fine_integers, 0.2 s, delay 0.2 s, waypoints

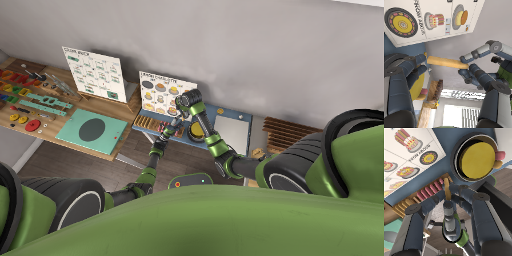R 528 -15 207, 0 0 -100, -76 -65 0, 5, tips 0 -12 145, 12 10 147, -12 11 147. L 515 2 168, 65 -75 -4, 3 -3 100, 83, tips 0 50 145, 12 -50 147, -12 -50 147. Base. Camera 94 -8 933, 41 -6 -91, -14 -99 0
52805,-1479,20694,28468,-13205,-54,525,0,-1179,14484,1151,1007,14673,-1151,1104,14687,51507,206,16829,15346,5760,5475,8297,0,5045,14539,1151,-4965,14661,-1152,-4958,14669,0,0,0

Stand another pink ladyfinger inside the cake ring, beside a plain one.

51323,-6593,20383,29623,-10298,-60,0,0,-10,13903,1151,-32,14247,-1152,34,14285,50567,2575,12548,19716,9394,3459,11569,0,6663,14543,1152,-6546,14667,-1151,-6571,14681,-1,-9,-1
